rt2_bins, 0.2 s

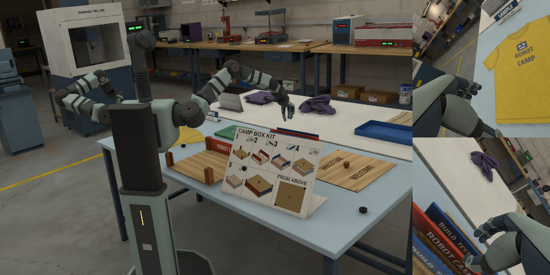R 518 -593 972, 0 0 -100, 89 -46 0, 31, tips 12 19 105, 20 62 106, 5 62 105, -8 34 56. L 423 365 1061, -1 0 -100, -100 -5 1, 81, tips 13 10 103, 18 -89 104, 3 -89 105, -11 -90 102. Base. Camera -1458 -788 1613, 89 30 -34, 29 -95 -10

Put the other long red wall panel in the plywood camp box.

0 131 117 125 128 128 128 170 128 131 127 128 129 128 128 129 128 128 128 128 128 128 128 128 128 128 0 128 128 128 128 128 128 128 128 128 128 128 128 128 128 128
